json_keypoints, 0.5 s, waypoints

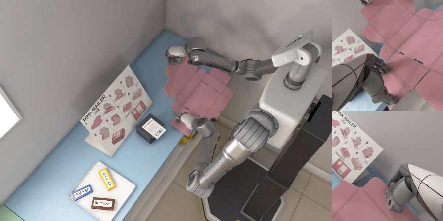R 692 -101 1014, 14 5 -99, 94 31 15, 0, tips 22 48 87, 18 54 135, 7 47 80, -11 43 71. L 458 67 801, 16 0 -99, -96 23 -16, 73, tips 11 -5 134, 25 -93 135, 7 -95 135, -11 -98 131. Base. Camera -19 916 2527, 31 -42 -85, -80 -60 1
{"right": {"points": [674.8, -107.4, 1132.6, 682.4, -104.6, 1012.5, 701.2, -98.4, 1015.5], "thumb": [22.5, 47.5, 86.7], "index": [18.1, 54.4, 135.3], "middle": [6.8, 47.0, 80.1], "ring": [-10.5, 43.2, 71.2]}, "left": {"points": [439.0, 66.8, 919.5, 413.4, 77.5, 793.8, 503.0, 56.5, 808.3], "thumb": [11.1, -4.8, 134.0], "index": [24.7, -93.1, 135.4], "middle": [6.6, -95.2, 134.5], "ring": [-11.2, -97.7, 131.3]}, "base": [0.0, 0.0, 0.000]}

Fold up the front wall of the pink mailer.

{"right": {"points": [631.7, -109.4, 1136.1, 638.9, -106.7, 1015.9, 657.7, -100.5, 1018.9], "thumb": [22.9, 47.5, 86.9], "index": [18.2, 51.0, 133.9], "middle": [7.1, 46.5, 80.7], "ring": [-10.5, 43.2, 71.1]}, "left": {"points": [460.8, 69.5, 910.3, 415.5, 79.1, 790.0, 507.0, 58.9, 790.5], "thumb": [11.4, -6.2, 134.3], "index": [24.6, -95.5, 135.5], "middle": [6.5, -96.9, 134.9], "ring": [-11.2, -97.2, 131.3]}, "base": [0.0, -0.2, 0.000]}
